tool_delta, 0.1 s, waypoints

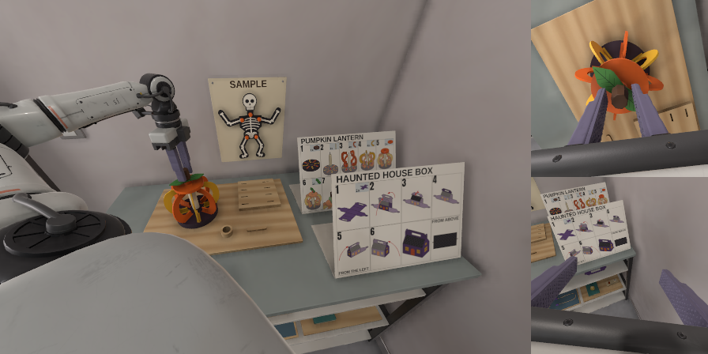R 416 25 -184, 20 57 80, 94 12 -32, 128. L -269 336 487, 0 100 0, 7 0 100, 38. Base. Head 47 36. Camera 537, 0 58 81, 100 0 0

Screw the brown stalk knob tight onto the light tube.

R500500500 L500500500500500442462 B500500500 E497500
